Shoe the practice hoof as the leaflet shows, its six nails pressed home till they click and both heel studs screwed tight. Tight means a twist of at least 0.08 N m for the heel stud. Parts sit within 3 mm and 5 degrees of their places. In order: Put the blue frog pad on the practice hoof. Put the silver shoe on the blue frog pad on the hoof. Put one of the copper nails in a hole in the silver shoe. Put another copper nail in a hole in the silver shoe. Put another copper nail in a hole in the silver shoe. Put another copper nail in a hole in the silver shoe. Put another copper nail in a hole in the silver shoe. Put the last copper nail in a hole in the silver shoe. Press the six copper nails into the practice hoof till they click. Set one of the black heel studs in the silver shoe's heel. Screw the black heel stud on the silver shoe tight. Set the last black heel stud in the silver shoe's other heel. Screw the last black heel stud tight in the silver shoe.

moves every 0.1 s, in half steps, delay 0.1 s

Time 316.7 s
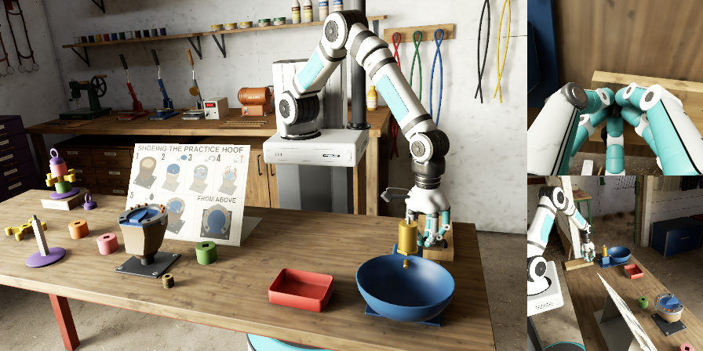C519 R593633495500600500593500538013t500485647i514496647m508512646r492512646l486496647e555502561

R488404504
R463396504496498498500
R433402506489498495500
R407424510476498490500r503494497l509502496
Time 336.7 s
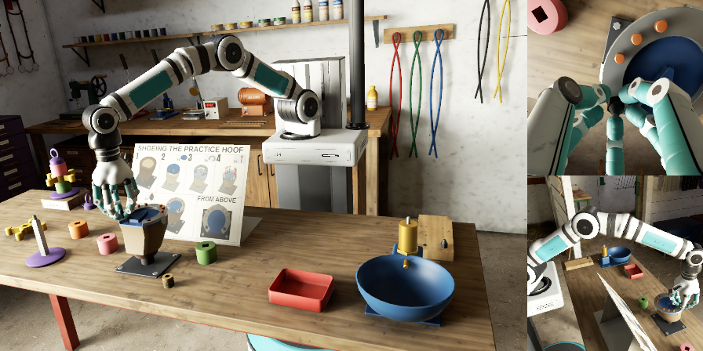C519 R394604508500600501557501418024t500480647i519494646m511516647r488516647l481494647e469512571

R502500503500396500500
R501498502500396500500
R503498500499394498500
R503498500499394498500
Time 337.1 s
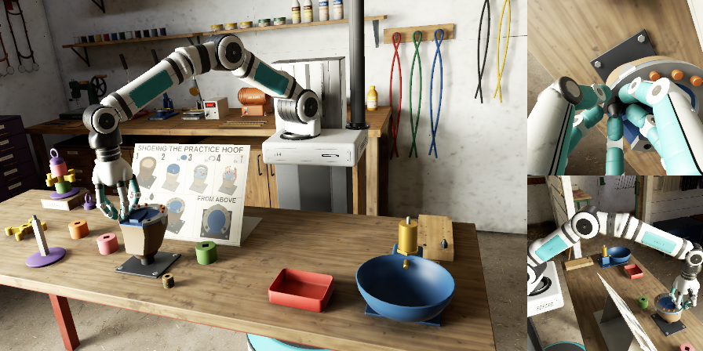C519 R394604508499600501599501483024t500480647i519494646m511516647r488516647l481494647e469511571

R501498502500396500500
R501498502500424500500
R501498502500464500500
hold
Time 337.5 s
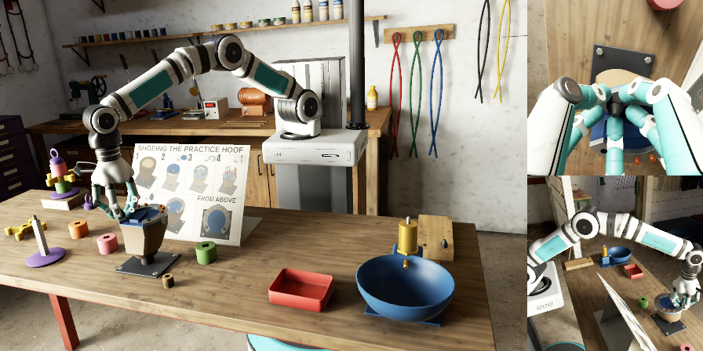C519 R394604508500600500589500545024t500480647i519494646m511516647r488516647l481494647e469511571

Rm499499500
Rt500504500i497500501m497496500r502497500l504501500
Rt500505500i496501501m497495500r503496500l505502500
Rt500505500i496501500m497495499r503496500
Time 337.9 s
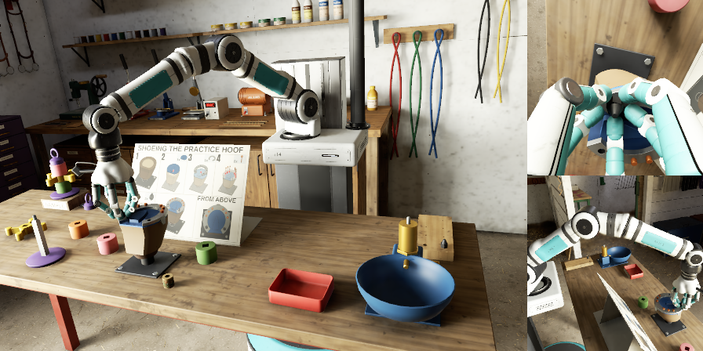C519 R394604508500600500589500546020t500482647i518494647m510514647r489515647l482494647e469511571

Rt500505500i494502500r503496500l505502500
Rt500505500i494502500m499499499r503495500l505502500
Rt500501499i499501499m499498499r501499499l501500499
Rt500504497i495502496m495493496r504495496l505501496
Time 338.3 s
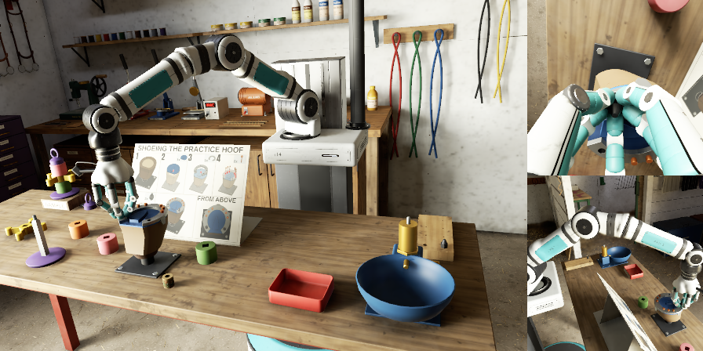C519 R394604508500600500589500546015t500486648i514495648m509513648r491513648l486496648e469511571

Rt500507495i490503493m492489493r507491493l510503494
Rt500509495i487504492m491488492r508489492l512504493
Ri488504493
R501496502500528500500
R501496502500570500500
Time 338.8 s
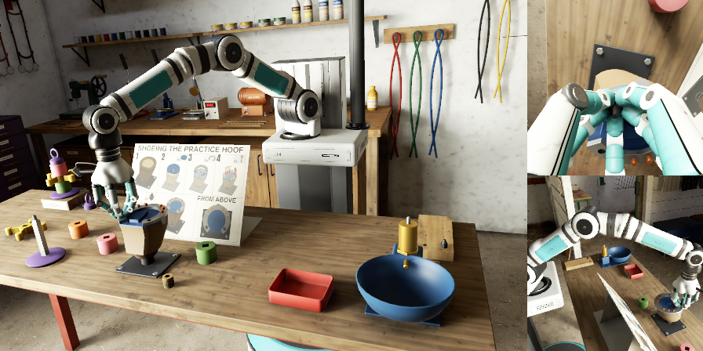C519 R394604508500600500589500546012t500486646i513495646m509512647r491512646l487496646e469512571

R501496502498596501500
R501496502500604503500
R501496502501606502500
R503498500500606500500
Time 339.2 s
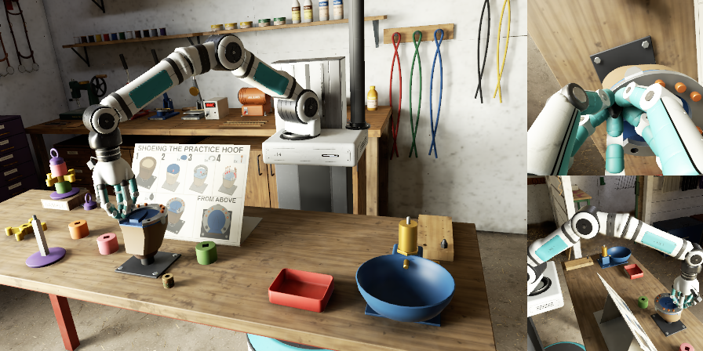C519 R394604508499600500599501485012t500486646i513495646m509512647r491512646l487496646e469511571

R503496500500606500500
R501496502501606502500i489505494
R501498502501604502500
R501496502498604501500
